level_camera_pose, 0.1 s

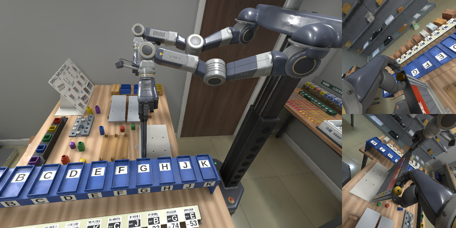R -117 420 851, 0 100 0, 16 0 -99, 32, tips 15 23 125, 24 71 125, 6 70 125, -10 40 66, -22 39 60. L -71 421 533, 0 100 0, -15 0 99, 31, tips 15 -23 124, 24 -70 126, 6 -70 125, -10 -41 66, -21 -39 59. Base. Camera 1610, 6 61 79, 100 -10 0
R471605463500600500516500401032t500500500i500500500m500500500r500500500l500500500 L482605383500600500485500599031t500500500i500500500m500500500r500500500l500500500 B500500500

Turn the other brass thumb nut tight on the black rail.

R471605463500600500516500401022t501506499i500496500m500495500r500501500 L482605383500600500485500599021t500495500i500507500m500505500l500500499
